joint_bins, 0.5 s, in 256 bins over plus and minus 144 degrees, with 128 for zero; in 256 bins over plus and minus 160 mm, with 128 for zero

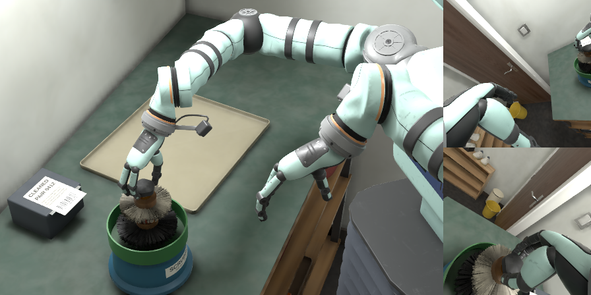R joints 71 61 -55 96 93 -75 46, 563 -186 228, -1 -1 -100, 89 45 -1, 34, tips 13 17 104, 18 63 105, 3 64 105. L joints 127 73 -82 119 127 -101 106, 406 136 445, 0 0 -100, -100 0 0, 81, tips 13 10 103, 18 -89 104, 3 -90 105. Torso joints 312. Base. Camera 721 784 1147, -23 -73 -64, -95 30 0

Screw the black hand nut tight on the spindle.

141 119 114 126 131 94 202 61 127 118 134 128 135 131 129 131 130 128 128 128 128 128 128 128 255 128 128 128 128 128 128 128 128 128 128 128 128 128
